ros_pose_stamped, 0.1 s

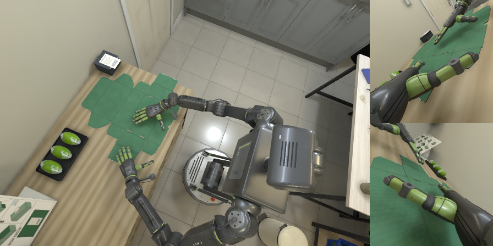R 614 -94 835, 23 25 -94, 65 68 34, 96, tips 123 19 41, 27 146 94, 4 153 102, -18 145 97, -39 125 82. L 579 188 851, 19 -16 -97, -72 65 -25, 96, tips 123 -19 41, 27 -143 97, 4 -154 102, -17 -147 95, -39 -125 83. Base. Camera 348 190 1885, 5 -32 -94, -92 -39 9
right_pose: {position: {x: 0.6145, y: -0.0940, z: 0.8346}, orientation: {x: 0.369, y: 0.913, z: 0.160, w: 0.063}}
right_gripper: {position: 0.0960}
right_thumb: {thumb_x: 0.1233, thumb_y: 0.0186, thumb_z: 0.0414}
right_index: {index_x: 0.0267, index_y: 0.1460, index_z: 0.0941}
right_middle: {middle_x: 0.0044, middle_y: 0.1529, middle_z: 0.1025}
right_ring: {ring_x: -0.0176, ring_y: 0.1451, ring_z: 0.0975}
right_little: {little_x: -0.0395, little_y: 0.1253, little_z: 0.0825}
left_pose: {position: {x: 0.5790, y: 0.1881, z: 0.8512}, orientation: {x: -0.405, y: 0.906, z: -0.113, w: 0.053}}
left_gripper: {position: 0.0960}
left_thumb: {thumb_x: 0.1233, thumb_y: -0.0192, thumb_z: 0.0410}
left_index: {index_x: 0.0269, index_y: -0.1435, index_z: 0.0970}
left_middle: {middle_x: 0.0045, middle_y: -0.1536, middle_z: 0.1015}
left_ring: {ring_x: -0.0174, ring_y: -0.1469, ring_z: 0.0954}
left_little: {little_x: -0.0393, little_y: -0.1246, little_z: 0.0834}
base: {forward: 0.0000, left: 0.0000, turn_left: 0.000}

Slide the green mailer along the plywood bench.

right_pose: {position: {x: 0.6155, y: -0.0935, z: 0.8205}, orientation: {x: 0.370, y: 0.913, z: 0.160, w: 0.063}}
right_thumb: {thumb_x: 0.1230, thumb_y: 0.0185, thumb_z: 0.0418}
right_index: {index_x: 0.0267, index_y: 0.1461, index_z: 0.0944}
right_ring: {ring_x: -0.0177, ring_y: 0.1445, ring_z: 0.0979}
right_little: {little_x: -0.0395, little_y: 0.1255, little_z: 0.0825}
left_pose: {position: {x: 0.5792, y: 0.1880, z: 0.8369}, orientation: {x: -0.405, y: 0.906, z: -0.113, w: 0.053}}
left_thumb: {thumb_x: 0.1228, thumb_y: -0.0185, thumb_z: 0.0416}
left_index: {index_x: 0.0272, index_y: -0.1435, index_z: 0.0967}
left_ring: {ring_x: -0.0175, ring_y: -0.1480, ring_z: 0.0938}
left_little: {little_x: -0.0393, little_y: -0.1250, little_z: 0.0827}
base: {forward: 0.0000, left: 0.0001, turn_left: 0.000}
